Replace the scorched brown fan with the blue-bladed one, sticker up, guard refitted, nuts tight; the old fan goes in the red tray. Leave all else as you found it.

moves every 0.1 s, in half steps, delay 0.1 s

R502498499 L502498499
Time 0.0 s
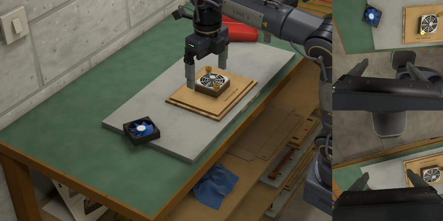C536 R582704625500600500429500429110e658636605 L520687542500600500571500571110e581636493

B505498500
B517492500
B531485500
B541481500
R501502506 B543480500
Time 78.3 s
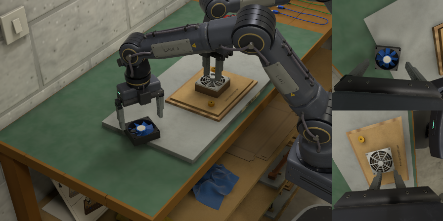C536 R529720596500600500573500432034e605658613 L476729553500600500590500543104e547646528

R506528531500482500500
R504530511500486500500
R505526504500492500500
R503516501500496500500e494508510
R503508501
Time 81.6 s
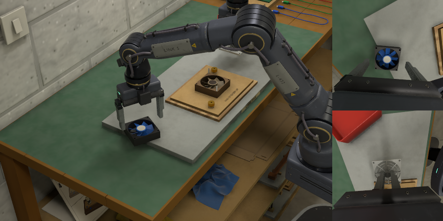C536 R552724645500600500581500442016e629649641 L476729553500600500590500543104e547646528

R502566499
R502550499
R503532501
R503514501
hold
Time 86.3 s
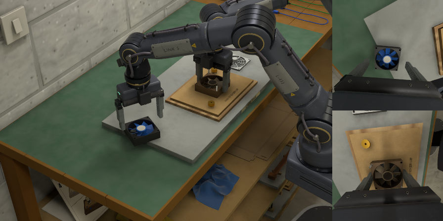C536 R530734602500600500581500442080e605660620 L476729553500600500590500543104e547646528

R504482500500500500490
R503464501500500500490
R503450501
R503446501
R504448507
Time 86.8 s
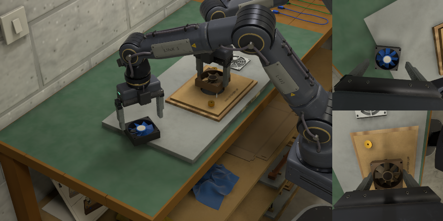C536 R530728602500600500581500442080e606659619 L476729553500600500590500543104e547646528

R507454517
R515468538
R520480555500498500500
R522490563499490503500
R522494568498484504500
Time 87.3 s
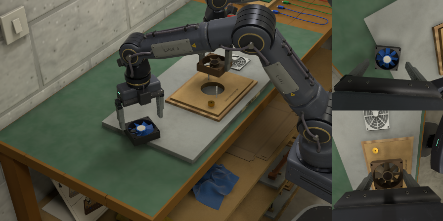C536 R532718609500600500582500442080e609656622 L476729553500600500590500543104e547646528

R529496583498482504500
R533496599499482503500
R535496607500482504500
R536498608498484504500
R537498610498484504500
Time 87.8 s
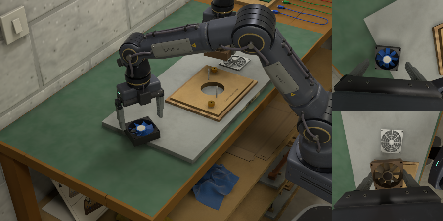C536 R538718631497600498589502455080e619653635 L476729553500600500590500543104e547646528

R536498608499484503500
R537498610499484503500
R536498608498484504500
R536498608498484504500
R537498610499484503500
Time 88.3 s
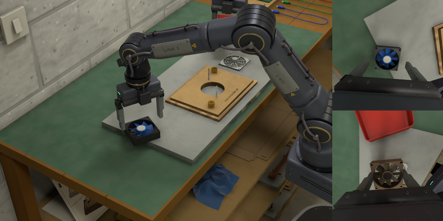C536 R547718659494600495595504469080e628654648 L476729553500600500590500543104e547646528

R535498607499484503500
R535498607498484504500
R533500599498482504500
R531502586498480504500
R524502571499486503500
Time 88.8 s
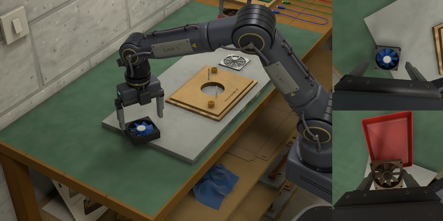C536 R556718687493599492598506484080e631661658 L476729553500600500590500543104e547646528

R521508562499492503500
R517518546
R513530532500500500500
R507536517
R504538507
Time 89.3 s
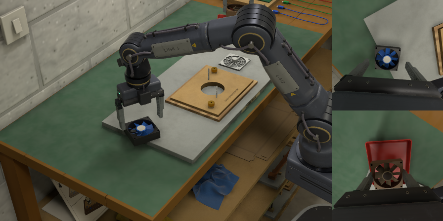C536 R560722702492599490599507491080e630668664 L476729553500600500590500543104e547646528

R503524501
hold
hold
hold
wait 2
R502512496 L502510499
